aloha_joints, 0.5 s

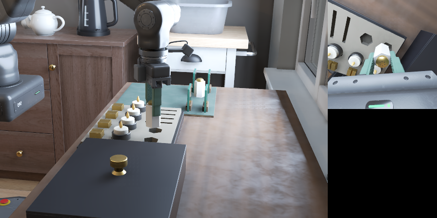R joints 18 55 63 0 62 -49, 626 -257 121, 0 0 -100, 50 -86 0, 34. Torso joints 435. Base. Camera 800 -1253 464, -14 94 -32, 99 15 1
[0.322, 0.954, 1.106, 0.004, 1.079, -0.853, 0.30, 0.435, 0.000, 0.000, 0.000]

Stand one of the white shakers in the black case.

[0.348, 0.997, 1.102, 0.000, 1.038, -0.877, 0.27, 0.435, 0.000, 0.000, 0.000]
